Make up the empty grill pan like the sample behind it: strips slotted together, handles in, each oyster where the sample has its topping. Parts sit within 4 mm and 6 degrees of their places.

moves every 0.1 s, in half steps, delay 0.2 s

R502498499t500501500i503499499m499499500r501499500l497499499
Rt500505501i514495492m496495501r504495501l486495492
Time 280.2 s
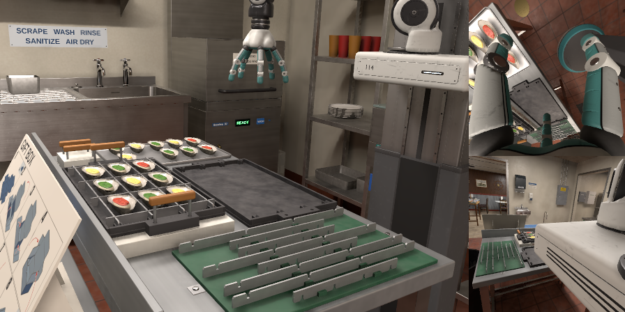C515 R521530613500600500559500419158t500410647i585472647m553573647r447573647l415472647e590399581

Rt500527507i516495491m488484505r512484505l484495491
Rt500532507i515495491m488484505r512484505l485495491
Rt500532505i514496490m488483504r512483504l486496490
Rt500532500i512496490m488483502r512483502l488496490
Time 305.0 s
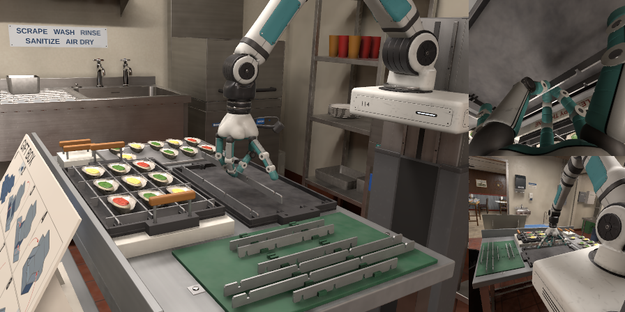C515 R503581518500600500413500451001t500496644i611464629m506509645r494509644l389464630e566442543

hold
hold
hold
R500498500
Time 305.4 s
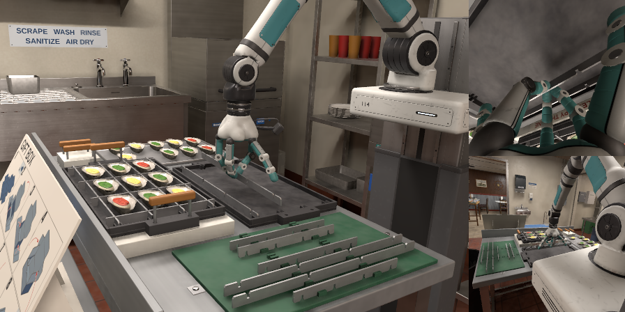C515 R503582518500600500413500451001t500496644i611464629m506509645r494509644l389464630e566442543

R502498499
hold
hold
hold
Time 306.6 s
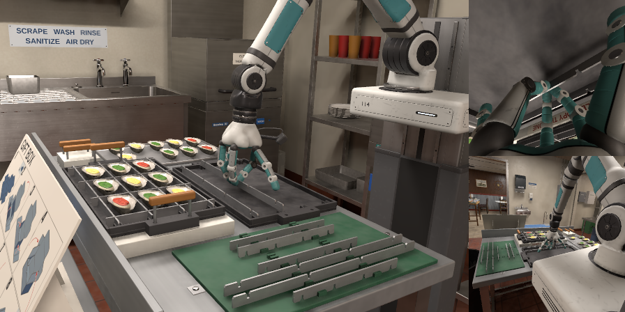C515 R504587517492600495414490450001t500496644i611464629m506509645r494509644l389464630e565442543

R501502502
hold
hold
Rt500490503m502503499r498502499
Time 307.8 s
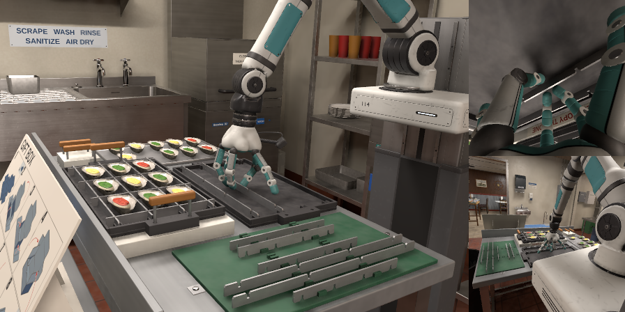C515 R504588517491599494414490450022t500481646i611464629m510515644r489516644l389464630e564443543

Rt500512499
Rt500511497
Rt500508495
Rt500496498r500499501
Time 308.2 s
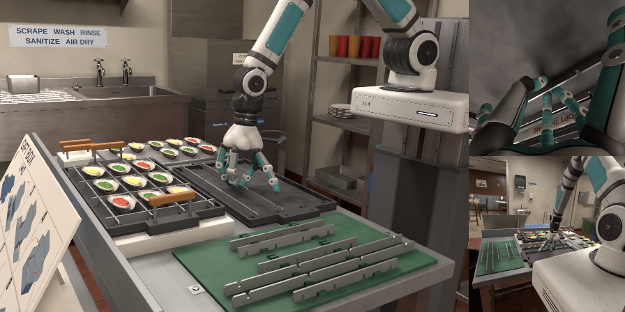C515 R505588518492600495414490450015t500490648i611464629m509514645r490515644l389464630e564443543

Rt500489500m500499501
Rt500489500
Rt500487500
R504494502t500485502
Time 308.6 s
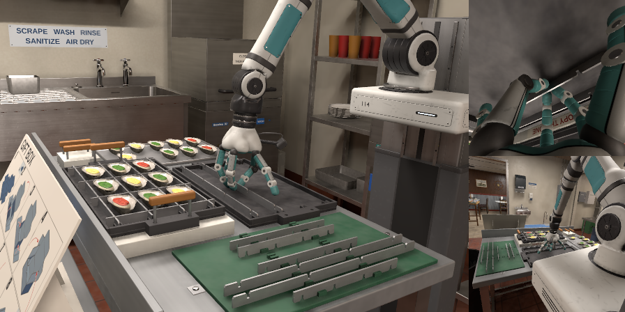C515 R504589517492599495414490450014t500490644i611464629m509514645r490515645l389464630e564443542

R501488502t500487504
R501474502t500498504r500500501
R503460501t500507502m500500501r501499502
R506458491499504498500t500511500
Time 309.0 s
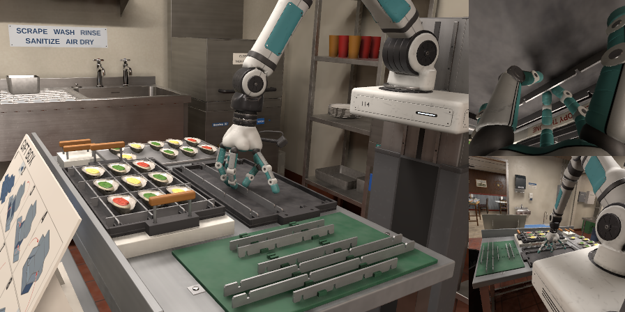C515 R504587517492599494414490450024t500474647i611464629m509514646r490515645l389464630e565443543

R511474477499512498500t500508499
R519488451502524499500m500499500
R530496420502538496500t500502499r500499500
R541498395501548497500
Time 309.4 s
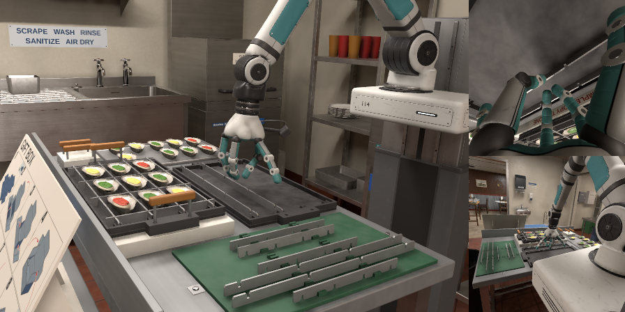C515 R506581514492600495411490456017t500485647i611464629m510514646r490514647l389464630e569439543

R548498381501556497500
R551498374500562496500
R551498370499564494500
R551498370499564494500
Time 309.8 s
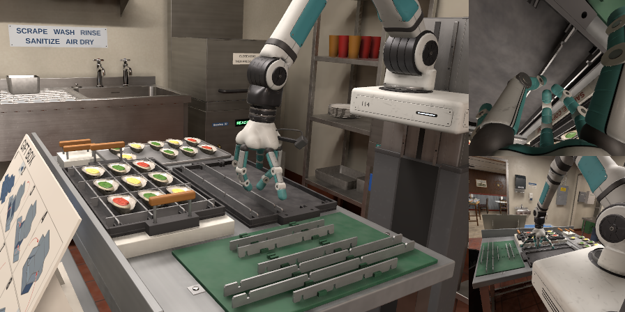C515 R514580490493600499401493492015t500486647i611464629m510513646r490513647l389464630e573441532

R552498371497564495500
R550498372497564495500
R550498372497562495500
R549498373495562496500
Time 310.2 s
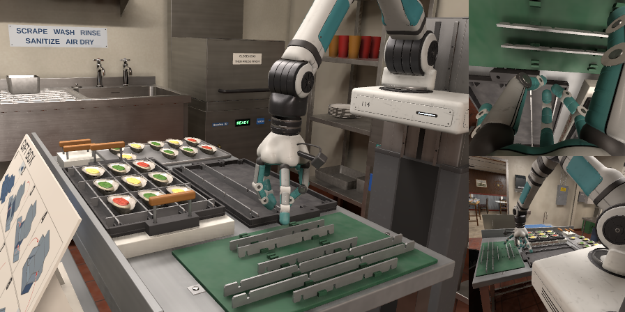C515 R525581461497600501408497539015t500486647i611464629m510513646r490513647l389464630e577447517

R549498378495560496500
R544498393496554498500
R534498415496544498500
R524502443496530498500
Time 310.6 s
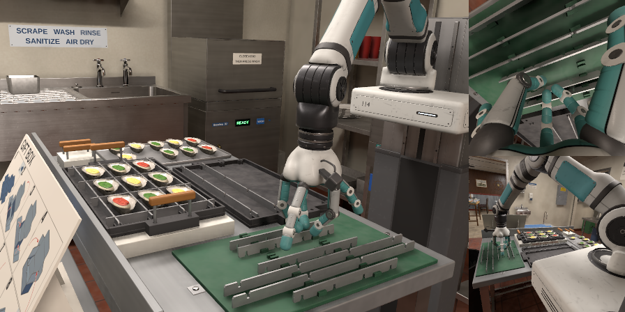C515 R535581433500600501434500575015t500486647i611464629m510513646r490513647l389464630e581457504

R513506471497516499500
R504506491
R501502497498502501500
R501500502
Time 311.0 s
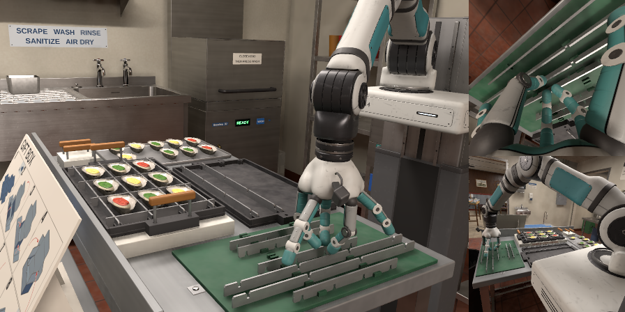C515 R539582422501600499450501587015t500486647i611464629m510513646r490513647l389464630e583465498

hold
hold
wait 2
R499496506
hold
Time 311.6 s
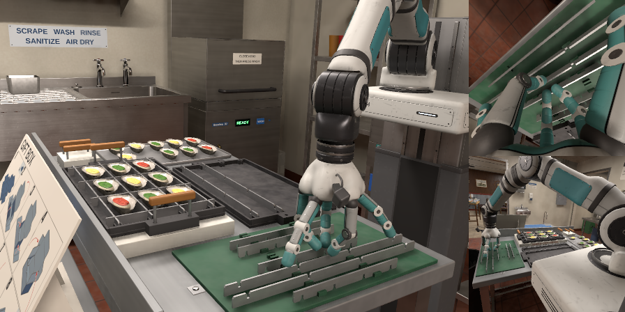C515 R540582421501600499451501587015t500486647i611464629m510513646r490513647l389464630e583465497

R500498504
hold
hold
R499502503
R498508504
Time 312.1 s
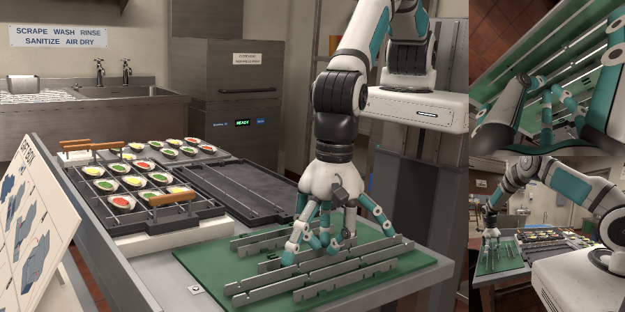C515 R539582422501600499451501587015t500486647i611464629m510513646r490513647l389464630e583465497

R499520503
R500528504
R502524503
R499514503
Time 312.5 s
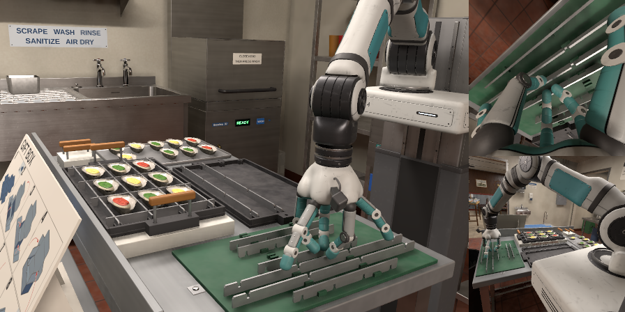C515 R539585422501600499451501587015t500486647i611464629m510513646r490513647l389464630e582467497

hold
R500502504m500501501
Rr501502501
Rm500503502r501503501
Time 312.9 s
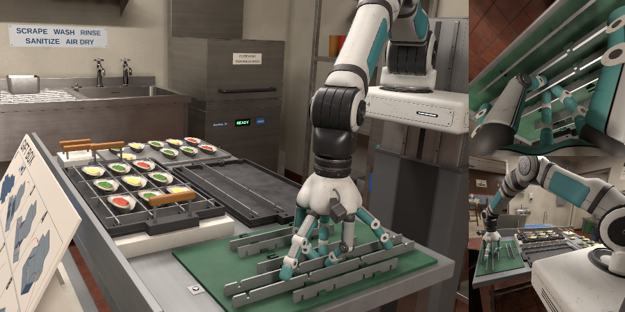C515 R539588422501600499451501587014t500486647i611464629m509512646r490512646l389464630e582469496

Rt500510498m500502501r501502501
Rm490487491r510488491
Rm489486490r511487490
Rt500506498
R499498503t500508495
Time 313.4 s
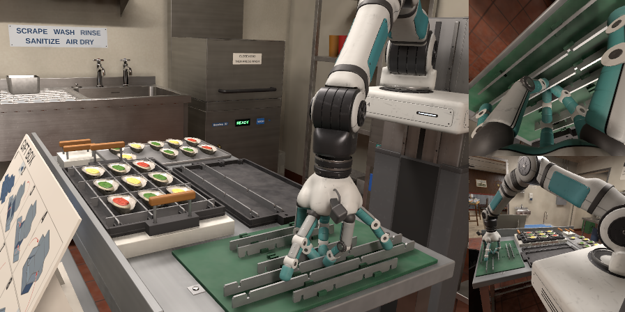C515 R539589422500600499451501587003t500493646i611464629m507509644r494509644l389464630e582469496

Rt500512493
Rt500515490m493494494
Rt500517489
Rt500519487
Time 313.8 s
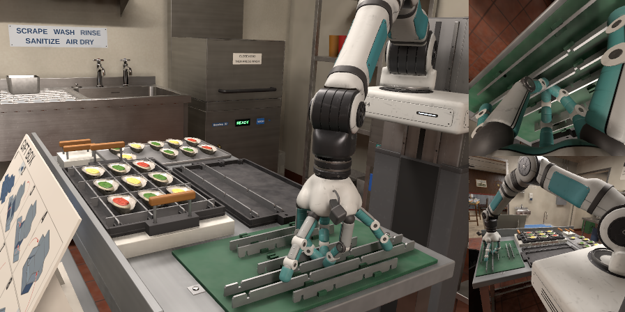C515 R539589422501600499451501587001t500492647i611464629m506506643r494506643l389464630e582469496

Rt500521486
Rt500522485
Rt500522484
Rm493491493r507491493
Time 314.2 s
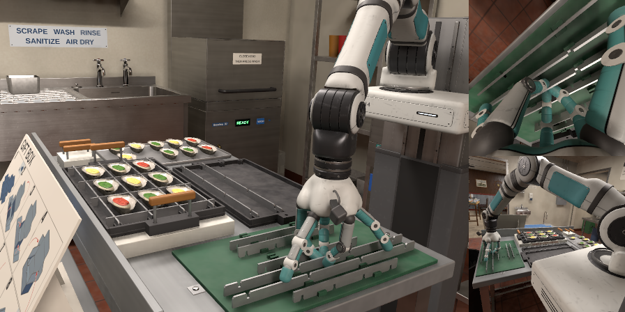C515 R539589422501600499451501587001t500494646i611464629m506507644r494507643l389464630e582469496

Rr506491493
R499496506
R500488504
R500478504
R499456506
R498442508500498500500
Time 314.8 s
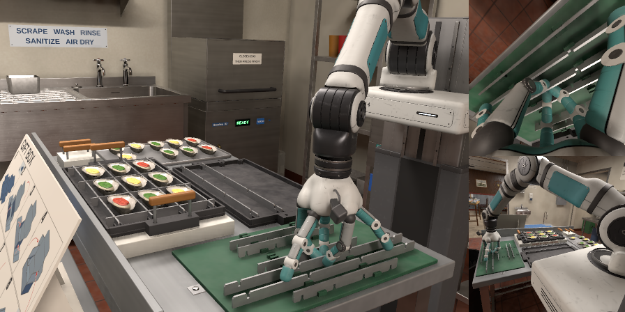C515 R539588421501600499451501587001t500495645i611464629m506508644r494508643l389464630e582469496

R497450514500494500500
R496468528500488500500
R487484560500476500500
R480492593500462500500
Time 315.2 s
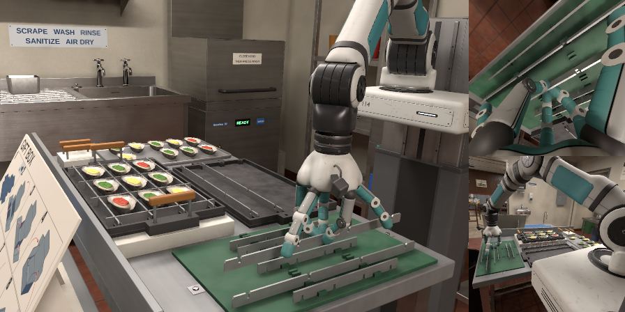C515 R539578424501600499448501585001t500495645i611464629m506508644r494508643l389464630e583463499

R472496621500448500500
R468496638500440500500
R469498647502438499500
R469498647503438501500
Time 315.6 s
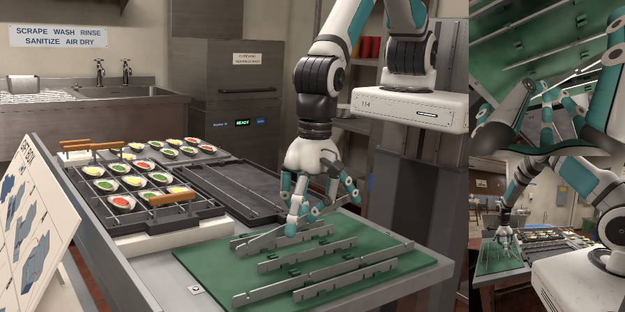C515 R534577445501600499424502565001t500495645i611464629m506508644r494508643l389464630e582452508

R467498648501436502500
R467496648501436502500
R467496648503436501500
R467498645503436501500
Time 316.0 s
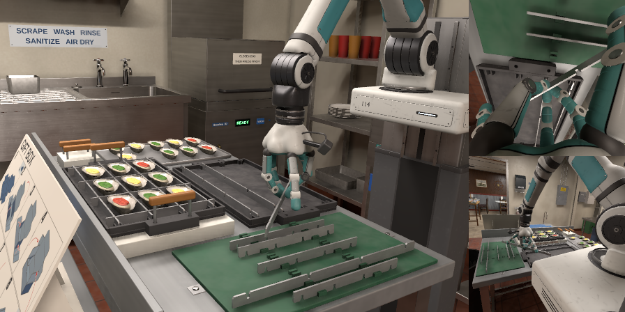C515 R528578477501600499403501522001t500495645i611464629m506508644r494509643l389464630e579441523

R467498645501438502500
R469500639501440502500
R472506618503448501500
R479512591502460499500
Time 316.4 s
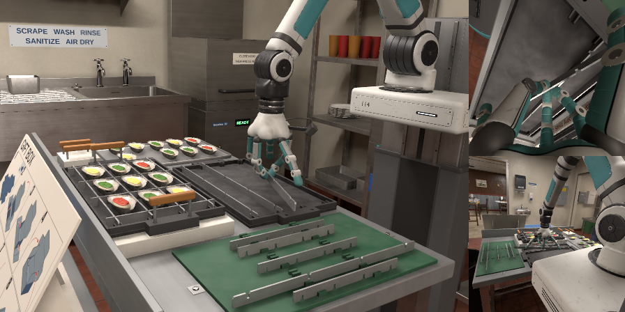C515 R521577508500600499403500476001t500495645i611464629m506508644r494509643l389464630e576435538

R485516556500476500500
R494516528501488502500
R499510510
hold
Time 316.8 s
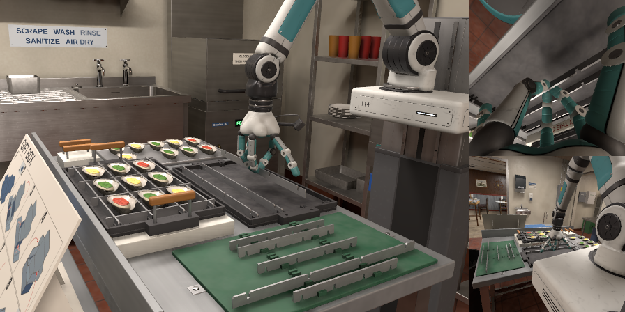C515 R517581525500600499412500452001t500495645i611464629m506508644r494509643l389464630e573435546

hold
hold
hold
hold
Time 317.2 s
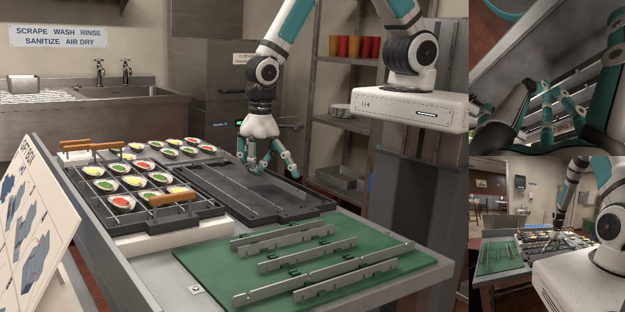C515 R517582525500600500413500451001t500495645i611464629m506508644r494509643l389464630e572435546

R502498499
hold
hold
hold
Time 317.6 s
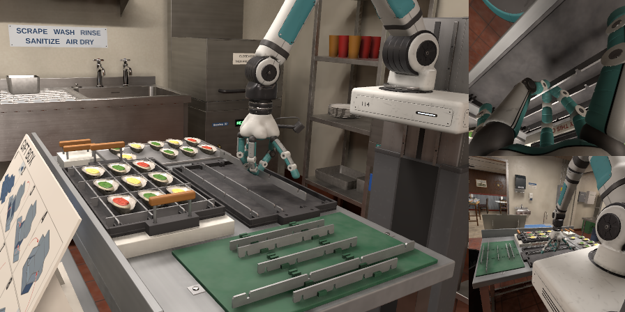C515 R517582525500600500413500451001t500495645i611464629m506508644r494509643l389464630e572435546

R501504502501500497500
R501510502501500494500
R503518501503500493500
R504522502503500493500
R504522502502500496500
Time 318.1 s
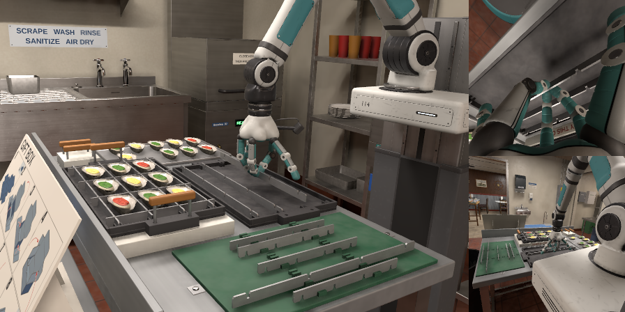C515 R517583525502600501413502451001t500495645i611464629m506508644r494509643l389464630e570437546

R501518502
R501512502
R501506502
hold
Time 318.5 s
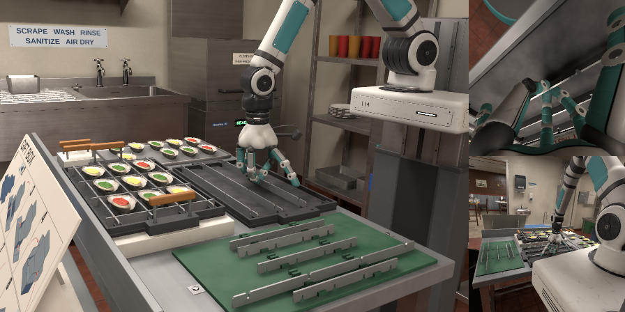C515 R518588525505600503413506451001t500495645i611464629m506508644r494509643l389464630e567440544

hold
Rt500487501m505507500r495507500
Rt500489500
Rt500489499
R501500502t500493501m504505501r496505501
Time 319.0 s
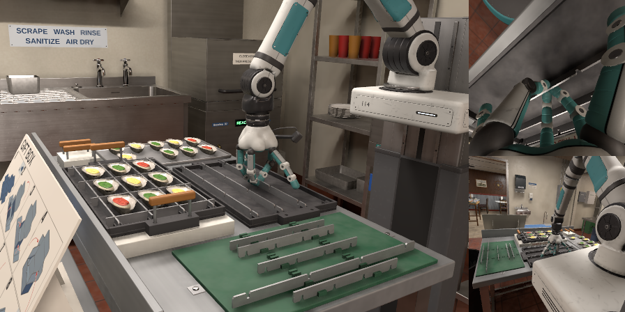C515 R518589525505600502413506451002t500494645i611464629m506509644r494509643l389464630e566441544

Rt500499502m501501502r499501502
Rt500502502m499499502r501498502
Rt500504501m496494500
Rt500506500m495493499r502498501
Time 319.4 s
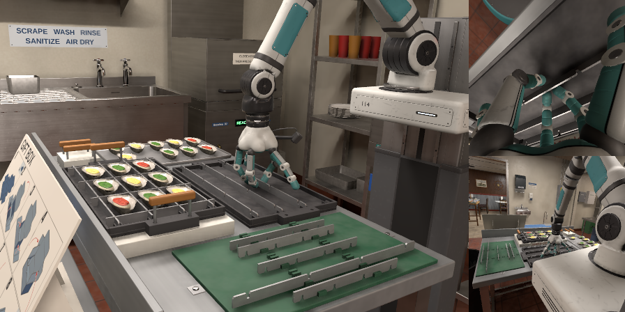C515 R518589525505600502413506451021t500483645i611464629m511515644r489516644l389464630e566441544

Rt500503500m495493499r502498501
Rt500501500m499499501r503497501
Rt500499500m502503502
Rm503504501r502498501
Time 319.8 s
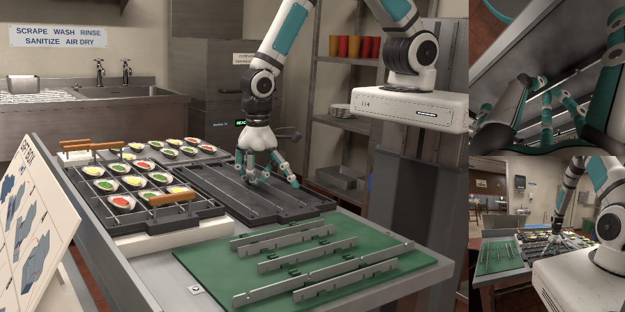C515 R518589525505600502413505451011t500488647i611464629m507509644r490514646l389464630e566441544

R506502501t500499500r501500501
R506494501t500499500r500501500
R506484501m501501500r499503499
R503466501r498503499
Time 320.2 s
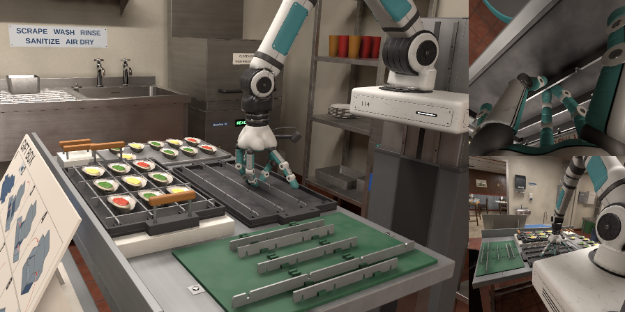C515 R517589525504600502413505451012t500487647i611464629m509512646r492512647l389464630e566441544

R504456495500502500500m500501501r499501500
R508466474500510500500m500500501
R513484449500522500500
R520496415500536500500
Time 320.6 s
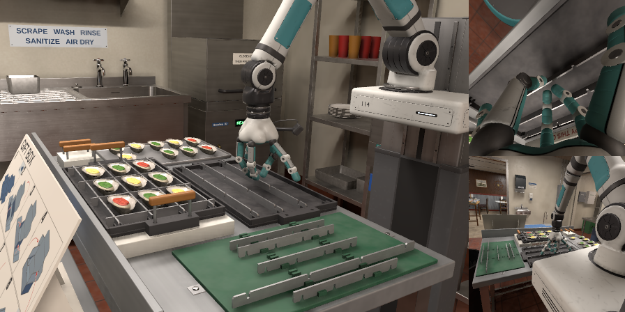C515 R518583525505600502413506452015t500486647i611464629m510513646r490514646l389464630e570437545

R527498384500546500500
R533498367500554500500
R536498360498558501500
R536500357497560499500
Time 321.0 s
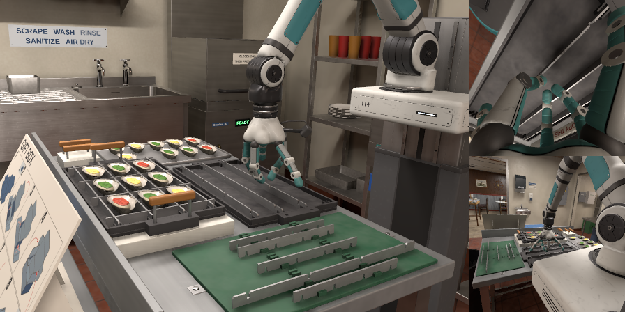C515 R522581507505600502403506475015t500486647i611464629m510513647r491514646l389464630e573438537

R535498356497560499500
R535498356497560499500
R535498356498560501500
R535498356498558501500
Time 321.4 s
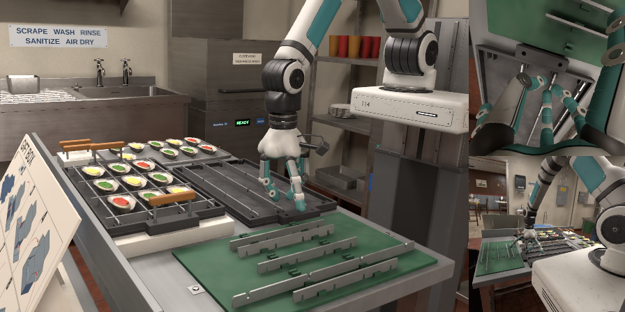C515 R529581475505600500402505519015t500486647i611464629m509513647r491513646l389464630e576443523

R536498357497558499500
R536498360497560499500
R532498365497558499500
R527498384498548501500
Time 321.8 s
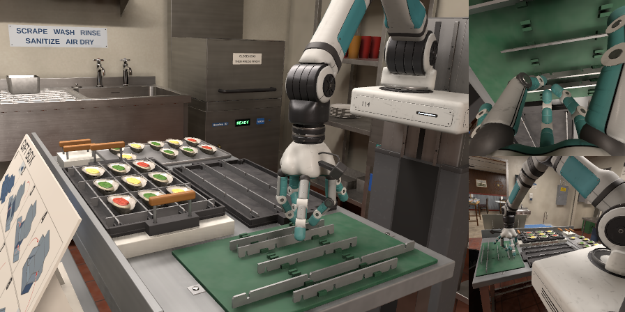C515 R536581443504600498419505559015t500486647i611464629m509513647r491513646l389464630e580453508

R521498412498536501500
R512502448497524499500
R505508478497512499500
R501506494
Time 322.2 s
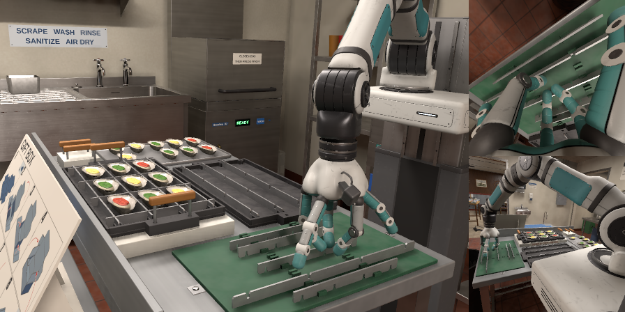C515 R542581417503600497446504584015t500486647i611464629m510513647r491513646l389464630e583466496

hold
hold
hold
hold
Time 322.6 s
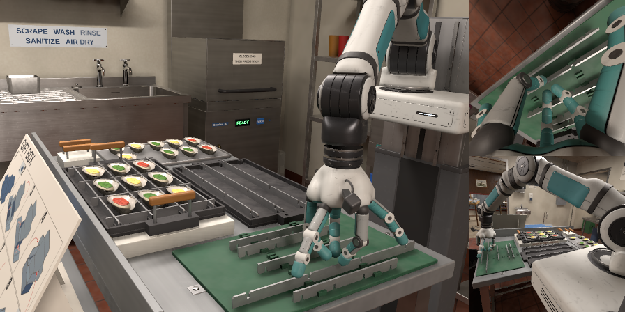C515 R542583414503600496450505587015t500486647i611464629m510513647r491513646l389464630e584469495

hold
R500496504
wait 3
R499502506
R499510506
R500520504
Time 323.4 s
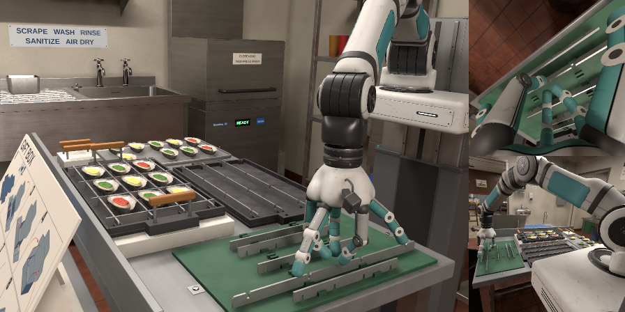C515 R542582414503600495450505587015t500486647i611464629m510513647r491513646l389464630e584469495

R499528503
R499524503
R499514503
R502504503
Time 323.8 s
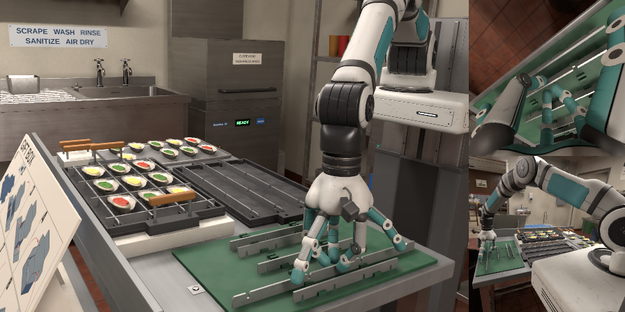C515 R542587414503600495450505586015t500486647i611464629m510513647r491513646l389464630e583471494

hold
Rm500501500
hold
Rt500509498r501498501
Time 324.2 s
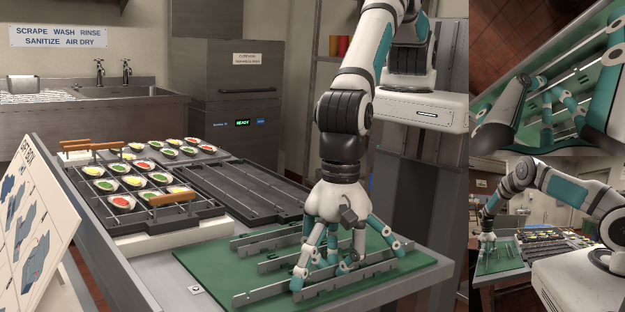C515 R542589414503600495450505587015t500486647i611464629m509512646r491513646l389464630e583472494

Rm491488492r509487492
Rt500508498
Rt500507497m492489492
Rt500509496
Rt500513494
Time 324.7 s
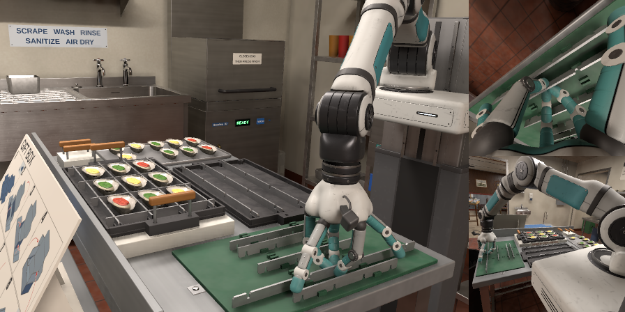C515 R542589414503600496450505586002t500492646i611464629m506507643r494506643l389464630e583473494

Rt500515492
Rt500517490
Rt500517488
Rt500517486
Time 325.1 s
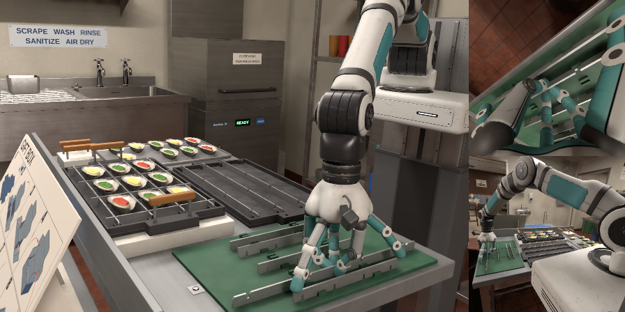C515 R542589414503600495450505586001t500493647i611464629m506507643r494507644l389464630e583472494

Rt500517485
Rt500516485m494492494r505492494
hold
Rt500517487
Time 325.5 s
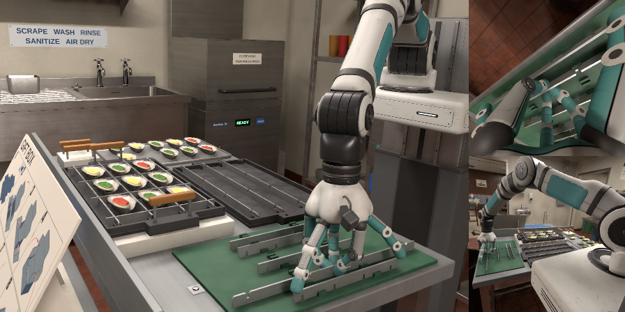C515 R542589414503600495450505586001t500494645i611464629m506508643r494508644l389464630e583473494

R499488503
R499476503
R499456503
R500444504
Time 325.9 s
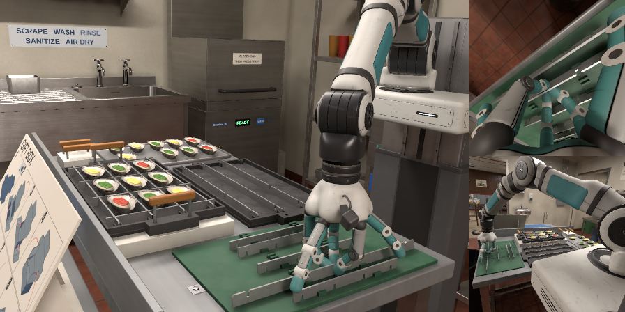C515 R542588414503600495450505586001t500494644i611464629m506508643r494508644l389464630e583472494

R500450514500496500500
R498466527500490500500
R494484558501480502500
R489492589501468502500
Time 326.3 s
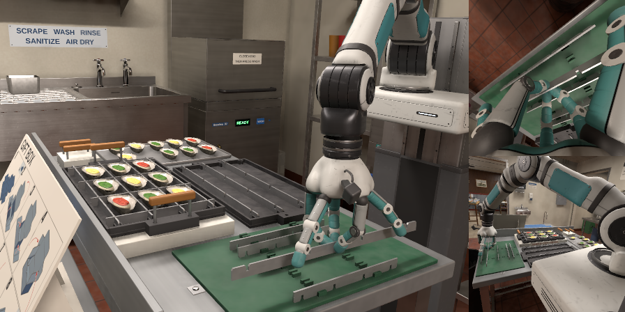C515 R542579416503600496448505585001t500494644i611464629m506508643r494508644l389464630e584466496

R487496619503456501500
R487496638503450501500
R486498648501446502500
R486496648501444502500
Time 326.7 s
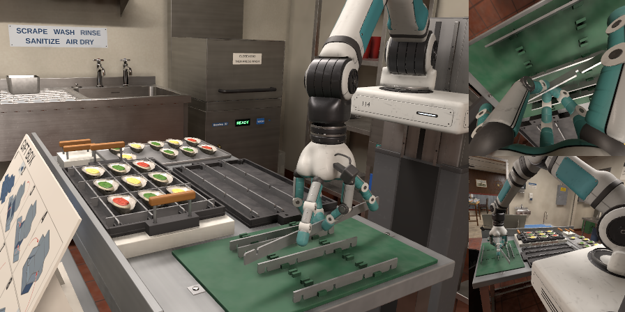C515 R540578437503600497427504569001t500495644i611464629m506508643r494508644l389464630e583455505

R486496648503444501500
R485498646503444501500
R483498647503444501500
R484498649501444502500
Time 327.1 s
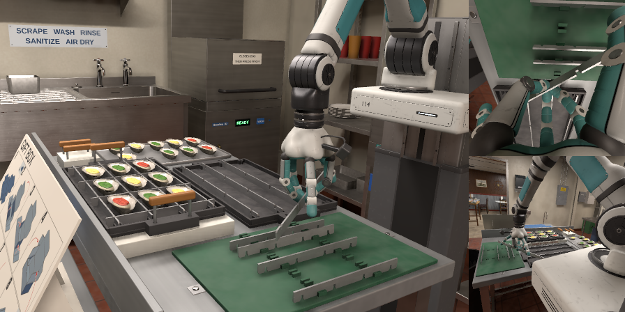C515 R537578469503600498406503533001t500495644i611464629m506508643r494508644l389464630e582441519

R484498649501444502500
R486498648502444503500
R484496644502446503500
R485498639501448502500
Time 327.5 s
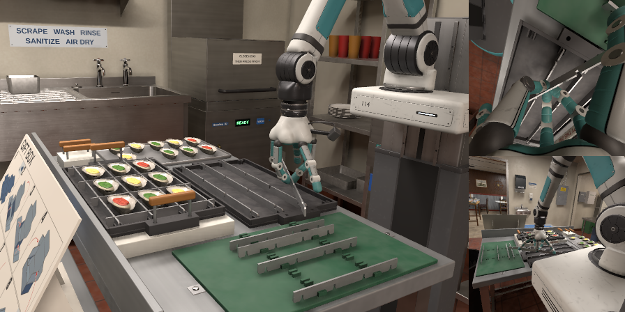C515 R534578501502600499400502492001t500495644i611464629m506508643r494508644l389464630e582433534

R486506617501456502500
R490514591501466502500
R494518555503480501500
R496516528503490501500
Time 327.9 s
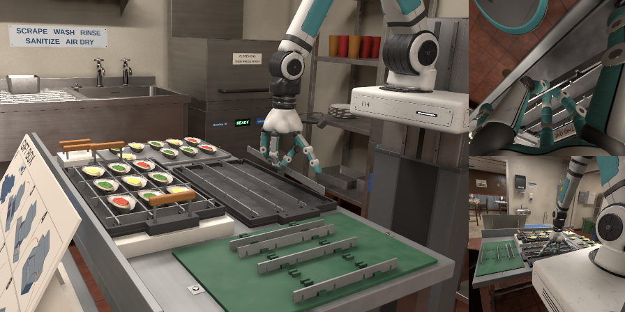C515 R532579528500600499409500458001t500495644i611464629m506508643r494508644l389464630e581429548

R496510509
R499502503
hold
hold
